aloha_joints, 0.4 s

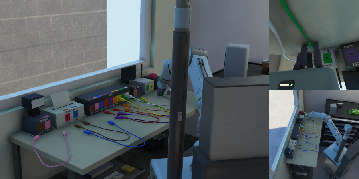R joints 7 57 14 61 -13 44 -37, 804 25 17, 41 18 -89, -41 91 -1, 19. Torso joints 403. Base. Camera -1134 526 651, 94 -17 -29, -18 -98 1
[0.125, 1.001, 0.247, 1.067, -0.223, 0.772, -0.650, 0.27, 0.403, 0.000, 0.000, 0.000]

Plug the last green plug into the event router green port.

[0.126, 1.001, 0.247, 1.070, -0.222, 0.768, -0.649, 0.01, 0.403, 0.000, 0.000, 0.000]
